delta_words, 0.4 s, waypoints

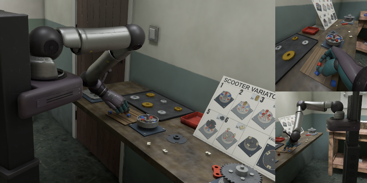R -25 593 1433, 40 79 47, 76 0 -65, 8, tips 16 30 124, 15 63 126, 6 44 74, -10 41 66, -22 39 59. Base. Camera 624, 2 33 94, 100 -7 0

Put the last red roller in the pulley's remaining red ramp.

R right 1 down 6 away 1 tipaway 0 open 1t500500500i500500500m500500500r500500500l500501500
